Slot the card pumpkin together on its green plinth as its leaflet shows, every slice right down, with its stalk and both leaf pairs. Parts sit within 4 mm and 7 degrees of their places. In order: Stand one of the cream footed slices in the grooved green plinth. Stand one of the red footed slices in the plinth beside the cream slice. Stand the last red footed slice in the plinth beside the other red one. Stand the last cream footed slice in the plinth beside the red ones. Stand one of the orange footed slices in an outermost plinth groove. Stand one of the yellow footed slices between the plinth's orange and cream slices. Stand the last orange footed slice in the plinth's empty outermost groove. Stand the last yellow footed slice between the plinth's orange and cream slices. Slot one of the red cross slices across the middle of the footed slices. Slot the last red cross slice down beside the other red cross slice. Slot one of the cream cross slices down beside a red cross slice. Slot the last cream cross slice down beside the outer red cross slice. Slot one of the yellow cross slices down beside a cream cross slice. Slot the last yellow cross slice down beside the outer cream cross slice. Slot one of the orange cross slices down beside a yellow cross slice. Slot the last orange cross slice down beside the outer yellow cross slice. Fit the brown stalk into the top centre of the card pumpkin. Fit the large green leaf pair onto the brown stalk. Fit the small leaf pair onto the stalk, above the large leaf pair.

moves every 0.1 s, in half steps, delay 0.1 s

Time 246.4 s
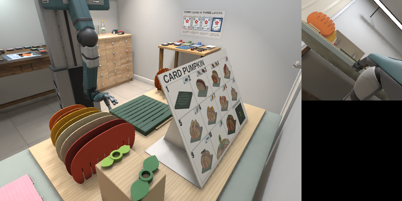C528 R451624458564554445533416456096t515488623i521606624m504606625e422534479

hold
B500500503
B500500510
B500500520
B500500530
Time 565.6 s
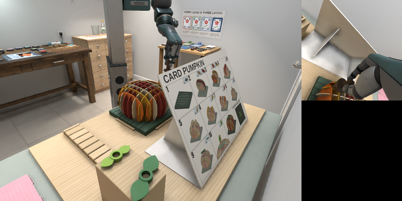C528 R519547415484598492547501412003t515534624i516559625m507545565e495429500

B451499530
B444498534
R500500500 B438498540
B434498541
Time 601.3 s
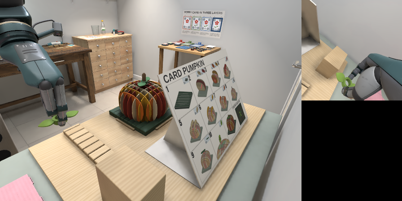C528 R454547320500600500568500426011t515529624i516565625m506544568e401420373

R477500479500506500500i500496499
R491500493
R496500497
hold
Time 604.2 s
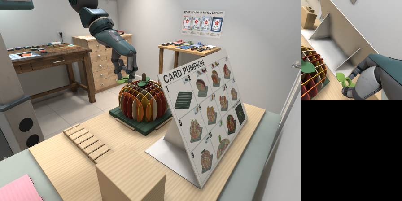C528 R482547376500600500585500448011t515529624i515565625m506544567e415420412

R500500500 B557498456
R500500498 B561497453
B564497449
B567497448
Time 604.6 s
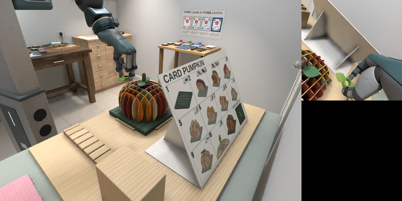C528 R481547380500600500577500437011t515529624i515565625m506544567e421420425

R500500500 B570496446
B572496444
B572496445
B573496444
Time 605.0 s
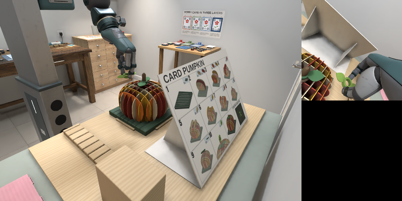C528 R482547386500600500566500425011t515529624i515565625m506544567e429420440

B573496443
B574496443
B573496444
B571496445
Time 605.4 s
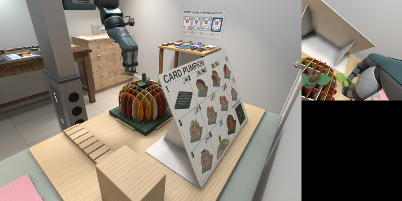C528 R484547392500600500552500414011t515529624i515565625m506544567e442420455

B568496447
B565496449
B563497453
B560497455
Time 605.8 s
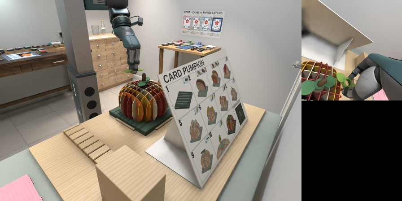C528 R486547397500600500537500407011t515529624i515565625m506544567e455420466

B555497457
B551497461
B546498466
R500500500 B541498470
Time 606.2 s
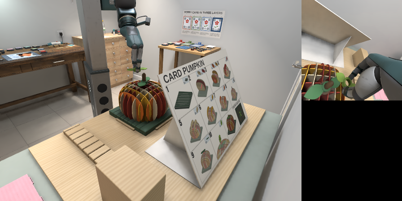C528 R490547401500600500523500403011t515529624i515565625m506544567e470420475

B536498473
B530499478
B523499484
R500500500 B517499488
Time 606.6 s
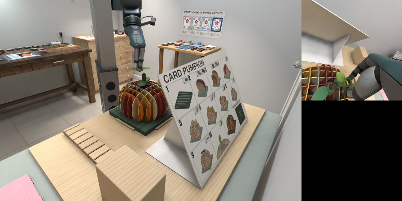C528 R492547403500600500515500401011t515529624i515565625m506544567e477420478

B512499492
B506499496
hold
hold
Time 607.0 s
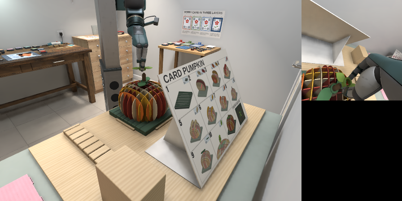C528 R494547404500600500513500401011t515529624i515565625m506544567e480420479

hold
hold
hold
hold
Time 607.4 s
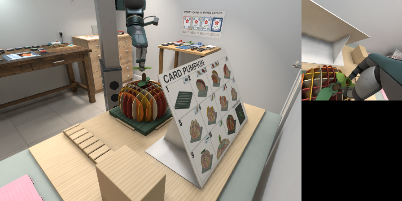C528 R493547404500600500513500401011t515529624i515565625m506544567e479420479

hold
hold
hold
R509508507498500498500 B500500500
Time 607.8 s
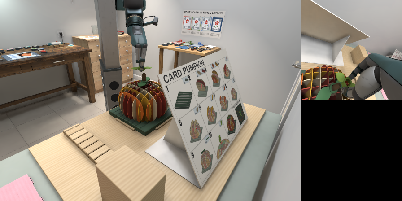C528 R493547404500600500513500401011t515529624i515565625m506544567e479420479

R514514514496500497500
R511512510
hold
hold
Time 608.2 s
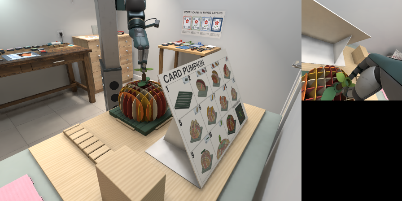C528 R495549406501600498513498401011t515529624i515565625m506544567e480421478

hold
R500508500
R500518500
R500520500498500500500
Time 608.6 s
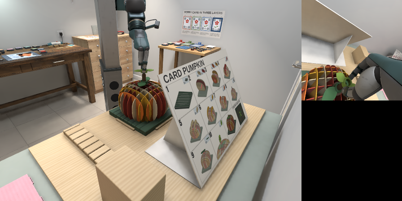C528 R495551406501600498513498401011t515529624i515565625m506544567e480422478

R500518500
R500512500
hold
hold
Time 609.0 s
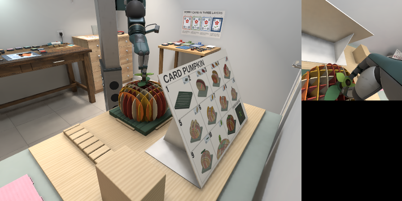C528 R495554406502600497513497401011t515529624i515565625m506544567e481425477

R500500502501504496500
R500502502499510492500
R498502502497512490500
R498502502499514490500t500503500i500497500m500500501
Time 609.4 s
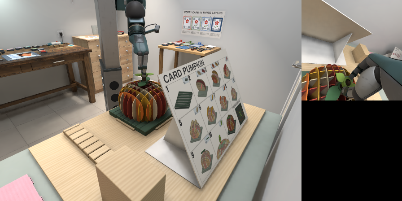C528 R495554406505600497508497400011t515529624i515565625m506544567e480425477

R498502500500514488500
R498504500500516488500t500502500m500500502
R496504501500514488500
R496504501499514490500
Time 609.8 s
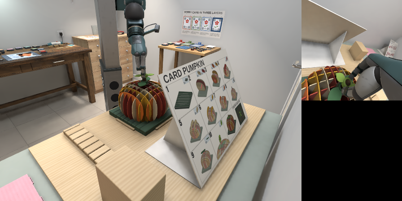C528 R495555406514599495495496400011t515529625i515566626m506543569e480426476

R498504502498514488500m500500501
R498504502498514488500i501497499
R498502502498514488500
R498502502498514488500
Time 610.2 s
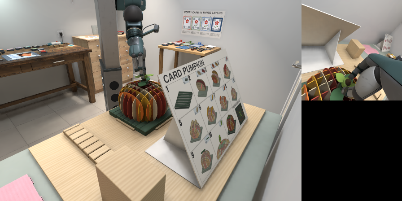C528 R495555406521597493485496401011t515528625i515566626m506543570e479426476

R498504502498514488500m500500501
R498504502498514488500
R498508502497510490500
R500514502497508494500
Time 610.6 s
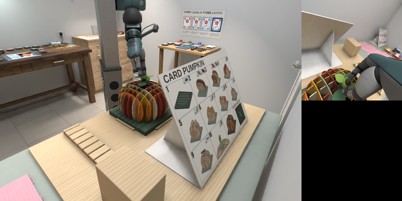C528 R495556406529595488475496403011t515528625i516566625m506543570e479427475

R500510500499504496500
R500504500
R500500500
hold
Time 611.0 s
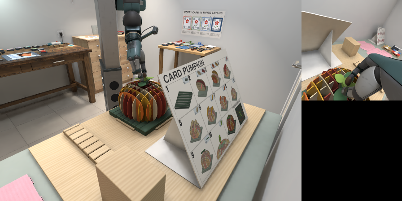C528 R495558406531594487472496404011t515528625i516566625m506543570e479429475

Rt500502500i500498500
Rt500501500i500499500
Rt500499500i500501500
Rt500497500i500503500
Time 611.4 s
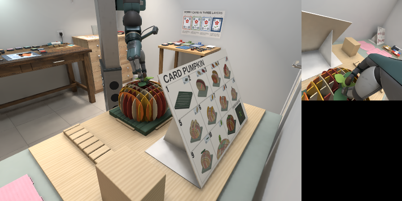C528 R495558406531594487472496404011t515528625i516566626m506543570e479429475

Rt500495500i500505500
Rt500493500i500506500m500500502
Ri500504500
Rt501498500m500500502
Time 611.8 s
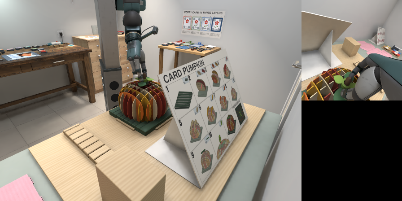C528 R495558406531594487472496404020t515522625i516572626m506543572e479429475

Rm500500502
hold
R500498500
R500484500
R500468502
R497454506
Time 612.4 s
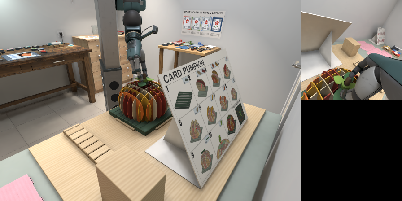C528 R495556406531594487472496404022t515521625i516573626m506543574e479428475

R490444511500502500500
R474442531500504500500
R459444549500508500500
R452444560500510500500
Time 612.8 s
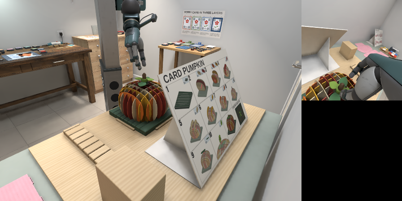C528 R491544411531594486470495405021t515521625i516573626m506543574e476414482

R451444562502510500500
R452446560502510500500
R456450557502510500500
R464462544500508500500
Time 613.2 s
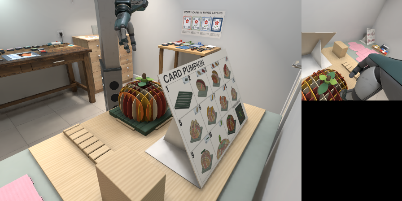C528 R480532424530594484463496407021t515521625i516573626m506543574e470400491

R474474529
R486486514502502500500
hold
hold
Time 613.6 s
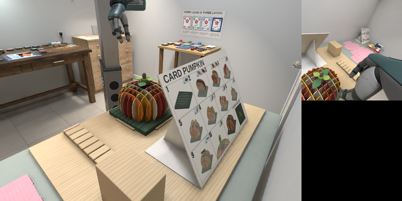C528 R475527429529594483460496409021t515521625i516573626m506543574e469396495

R500502500500500500500
hold
hold
hold
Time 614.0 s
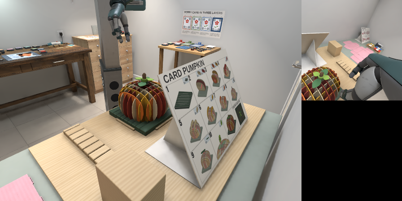C528 R475527429529594483460496409021t515521625i516573626m506543574e469397494

hold
hold
hold
hold
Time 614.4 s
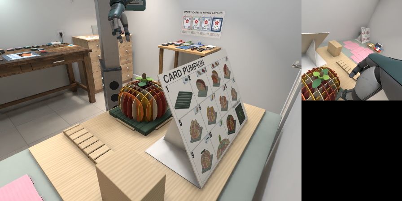C528 R475527429529594483460496409021t515521625i516573626m506543574e469397494

hold
hold
hold
hold
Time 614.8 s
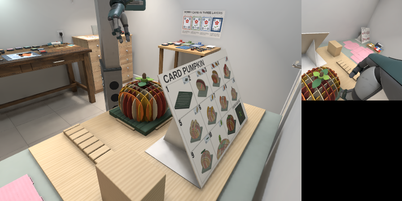C528 R475527429529594483460496409021t515521625i516573626m506543574e469397494

done
